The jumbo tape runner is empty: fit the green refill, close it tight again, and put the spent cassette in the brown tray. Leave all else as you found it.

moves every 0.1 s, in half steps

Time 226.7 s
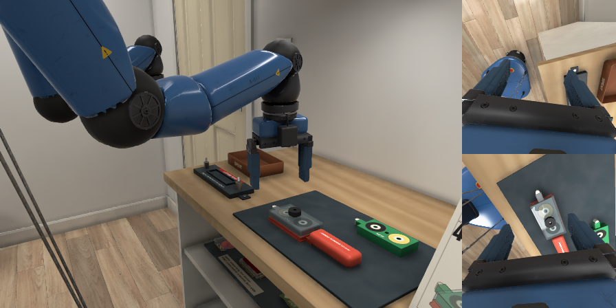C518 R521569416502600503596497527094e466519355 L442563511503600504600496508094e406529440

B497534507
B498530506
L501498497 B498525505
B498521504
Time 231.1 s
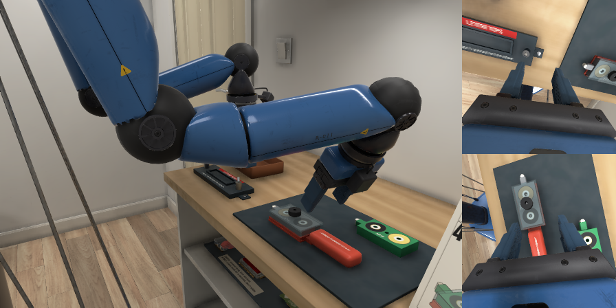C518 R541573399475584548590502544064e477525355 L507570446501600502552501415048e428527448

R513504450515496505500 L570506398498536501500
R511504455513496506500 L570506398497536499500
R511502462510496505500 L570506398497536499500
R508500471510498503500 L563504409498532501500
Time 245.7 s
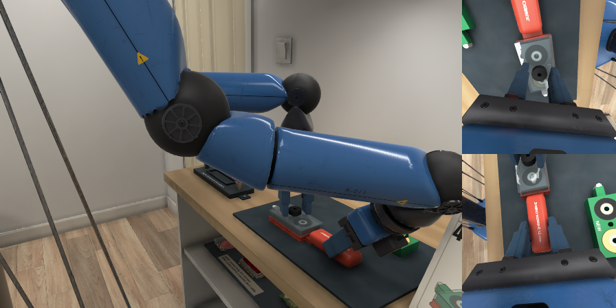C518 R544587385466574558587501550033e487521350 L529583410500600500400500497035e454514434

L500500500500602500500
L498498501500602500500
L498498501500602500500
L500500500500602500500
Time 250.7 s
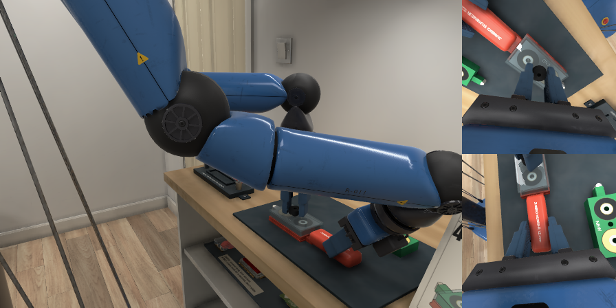C518 R544587385466574558587501549033e487521350 L529583410500600500408500539023e454515434

L500498500500398500500
L500498500500398500500
L500498500500398500500
L500498500499398498500
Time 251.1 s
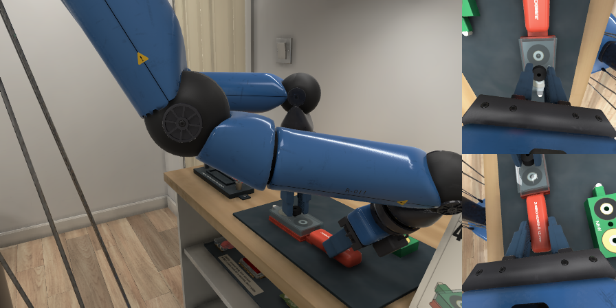C518 R544587385466574558587501549033e487521350 L529583410500600500407500462023e454514434

L500498500499398498500
L500498500500406500511
L500498500500442500500
L500498500500480500500
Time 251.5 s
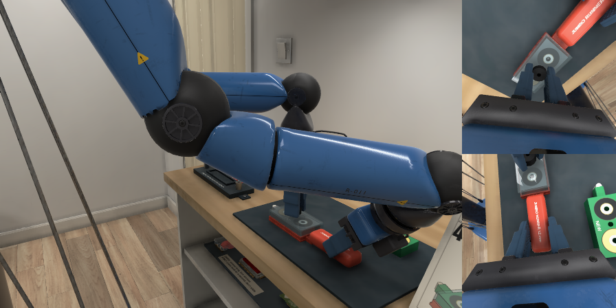C518 R544587385466574558587501549033e487521350 L529583410500600500448500414023e454515434

hold
hold
hold
hold
hold
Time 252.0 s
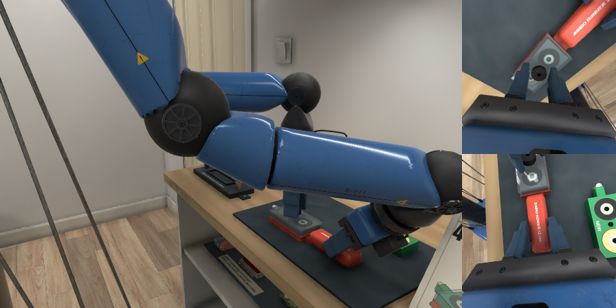C518 R544587385466574558587500550033e487521350 L529583410500600500450500414034e454514434

L500500500500544500500
L500500500500586500500
L500500500500600500500
L498500501500602500500
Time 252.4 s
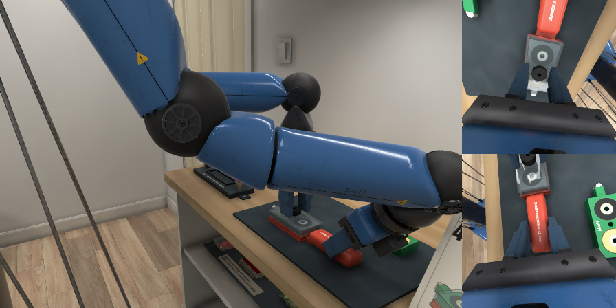C518 R544587385466574558587500550033e487521350 L529583410500600500409500459034e454514434

L498500501500602500500
L500500500500602500500
L500498500500602500500
L500498500500602500500
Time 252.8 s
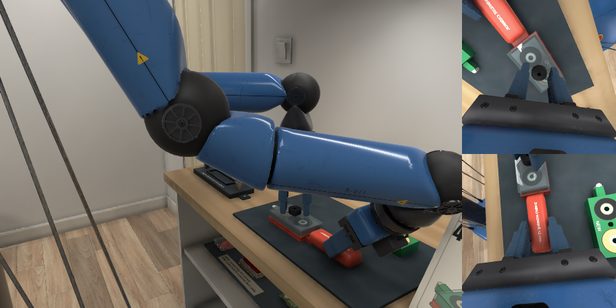C518 R544587385466574558587500550033e487521350 L529583410500600500407500536034e454515434

L500500500500602500500
L500500500500602500500
L500500500500602500500
L500500500500602500500
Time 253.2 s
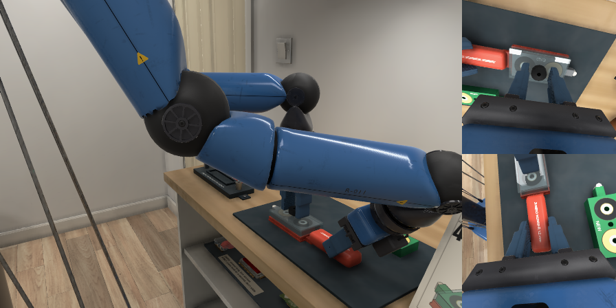C518 R544587385466574558587500550033e487521350 L529583410500600500451500587034e453515434

L500500500500602500500
L499498498500602500500
L499498498502602499500
L500500500502602499500
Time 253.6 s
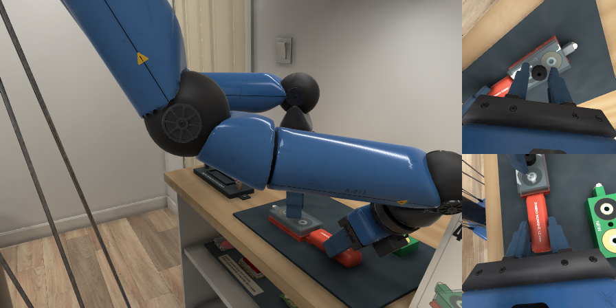C518 R544587385466574558587500550033e487521350 L529583410501600500536500593034e453515434

L500500500501602502500
L500498500501602502500
L500500500500602500500
L498500501500602500500
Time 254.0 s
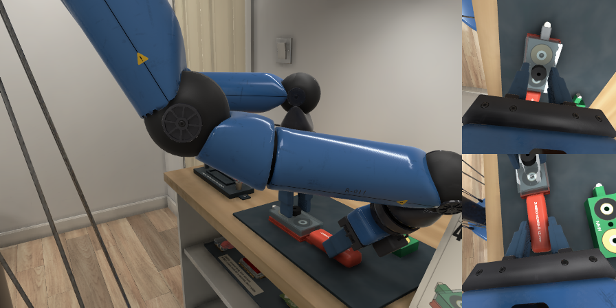C518 R544587385466574558587500550033e487521350 L529583410500600500591500540034e454515434

L498500501500600500500
L500500500500600500500
L500500500500602500500
L500498500500602500500
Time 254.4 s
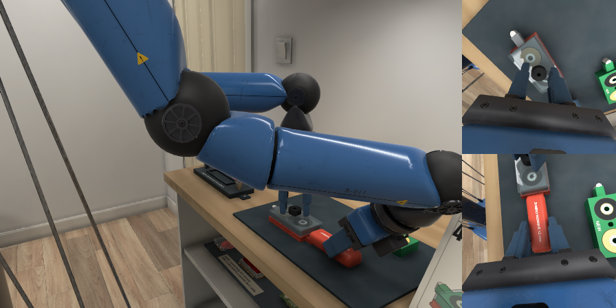C518 R544587385466574558587500550033e487521350 L529583410500600500593500464034e454515434

L500498500500602500500
L500500500500594500500
L500500500500558500500
L500500500500520500500
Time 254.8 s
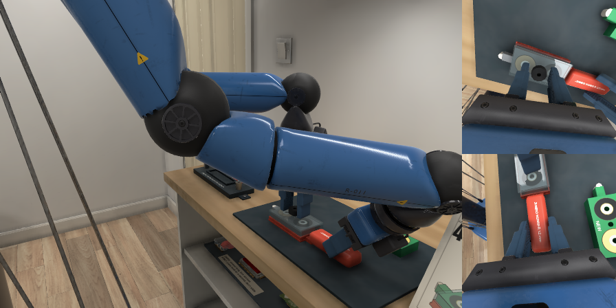C518 R544587385466574558587500550033e487521350 L529583410500600500561500421034e454515434

hold
L500500500500500500466
hold
hold
hold
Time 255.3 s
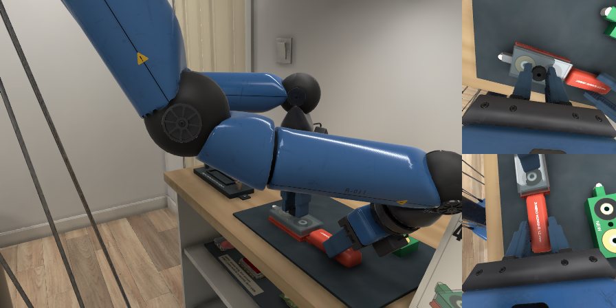C518 R544587385466574558587500550033e487521350 L529583410500600500560500420025e454514434

hold
hold
L500498500500492500500
L500498500499456498500
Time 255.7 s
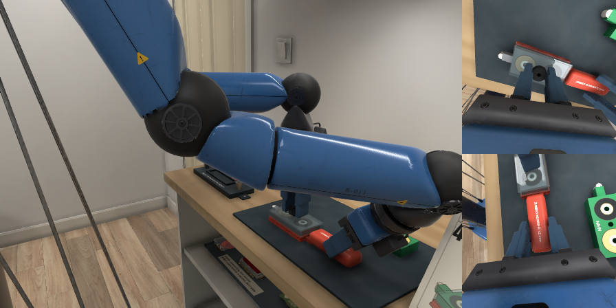C518 R544587385466574558587501550033e487521350 L529583410500600500566500425025e454515434

L500498500499418498500
L500498500500402500500
L500498500500398500500
L500498500500398500500
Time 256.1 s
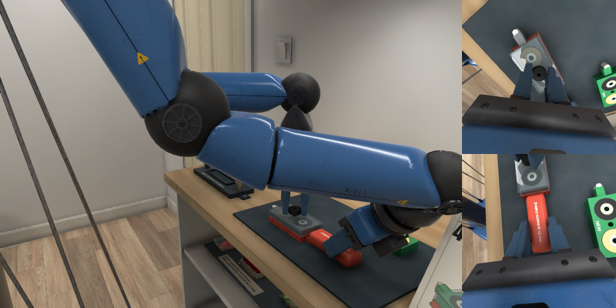C518 R544587385466574558587500550033e487521350 L529583410500600500599500490025e454515434

L500498500500398500500
L500498500500398500500
L500500500500398500500
L500500500500398500500
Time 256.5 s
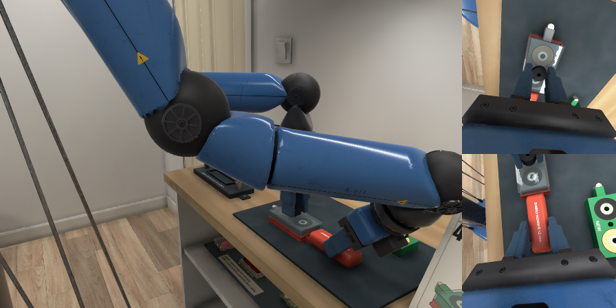C518 R544587385466574558587500549033e487521350 L529583410500600500577500563025e454515434

L500498500500398500500
L500498500500398500500
L500498500500398500500
L500498500500398500500
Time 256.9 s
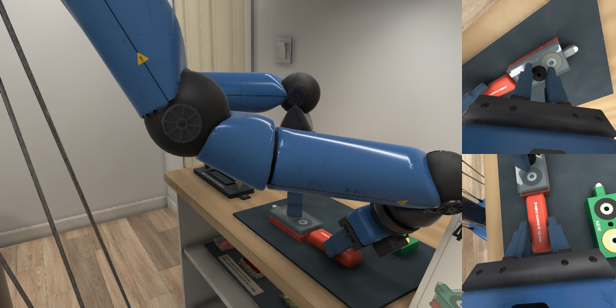C518 R544587385466574558587501549033e487521350 L529583410500600500510500600025e454515434

L500500500500398500500
L500500500500398500500
L500498500500398500500
L500498500500398500500
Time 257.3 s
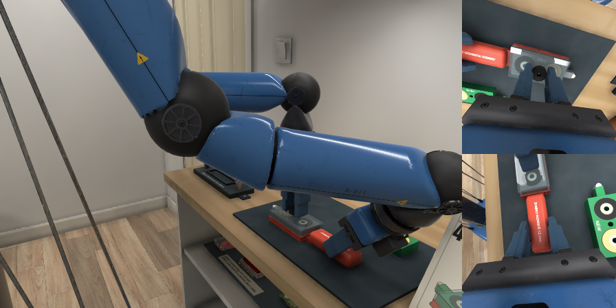C518 R544587385466574558587501549033e487521350 L529583410500600500437500577025e454515434

L500498500500398500500
L500498500500398500500
L500498500500398500500
L500498500500400500500
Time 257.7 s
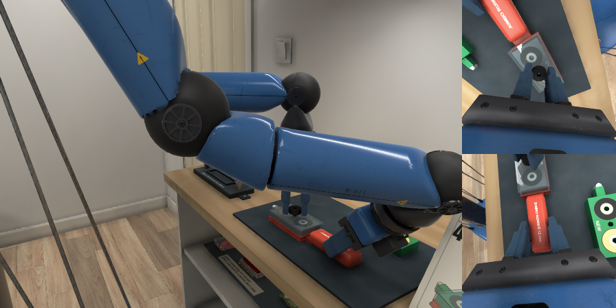C518 R544587385466574558587501549033e487521350 L529583410500600500401500510025e454515434

L500498500500398500500
L500498500500398500500
L500498500500398500500
L498498501500398500500
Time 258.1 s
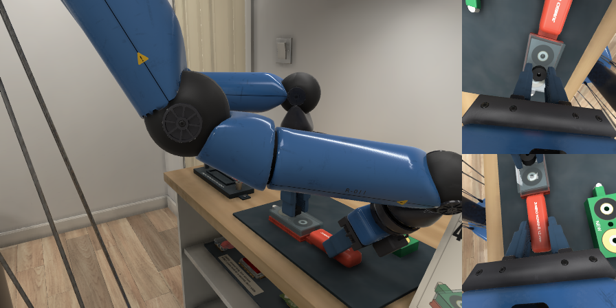C518 R544587385466574558587501549033e487521350 L529583410500600500423500437025e454515434

L498500501500406500510
L500500500500442500500
L500498500500480500500
hold
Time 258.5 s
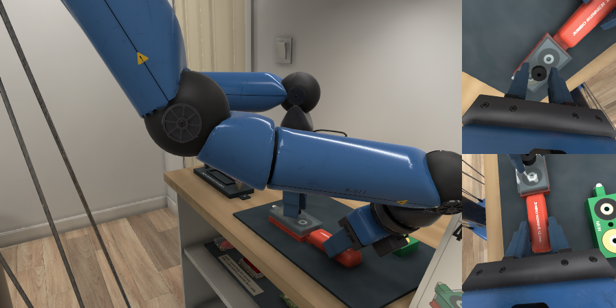C518 R544587385466574558587500550033e487521350 L529583410500600500450500414035e454515434

hold
hold
L500500500500544500500
L500500500500588500500
L500500500500600500500
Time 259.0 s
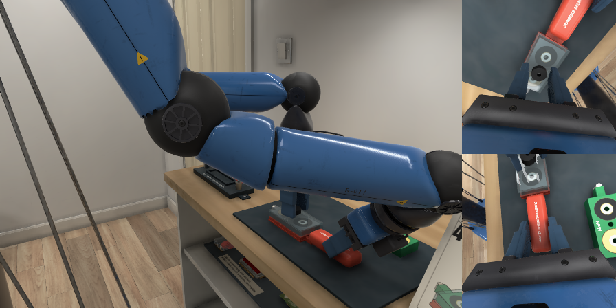C518 R544587385466574558587500550033e487521350 L529583410500600500424500435035e454515434

L498500501500602500500
L498500501500602500500
L500500500500602500500
L502498499500602500500
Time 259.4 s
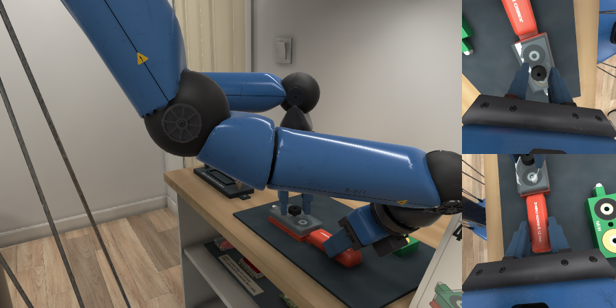C518 R544587385466574558587500550033e487521350 L529583410500600500400500507035e453515434

L500498500500602500500
L500500500500602500500
L500500500500602500500
L500500500500600500500
